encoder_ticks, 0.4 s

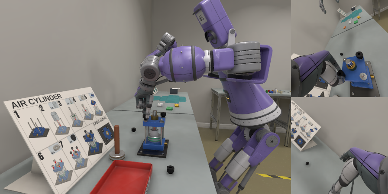R joints 125 37 -71 114 -110 100 -108, 496 -80 340, 0 0 -100, 100 0 0, 96, tips 15 -12 123, 21 106 124, 4 106 125, -13 107 122. L joints 120 66 -101 82 126 -64 -64, 520 313 161, 0 0 -100, -34 94 0, 9, tips 16 -30 124, 15 -63 125, 6 -45 62, -11 -43 55. Torso joints 435. Base. Camera 504 1025 350, 2 -99 -16, -100 -2 0
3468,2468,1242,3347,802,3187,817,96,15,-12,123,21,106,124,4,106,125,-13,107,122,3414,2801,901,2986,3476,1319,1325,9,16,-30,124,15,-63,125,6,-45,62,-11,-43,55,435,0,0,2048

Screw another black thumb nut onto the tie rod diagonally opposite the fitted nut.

3465,2469,1241,3349,801,3186,817,96,15,-12,123,21,106,124,4,106,125,-13,107,122,3373,2566,927,2647,3506,896,734,0,16,-41,121,17,-52,122,6,-45,62,-11,-43,55,437,0,0,2048
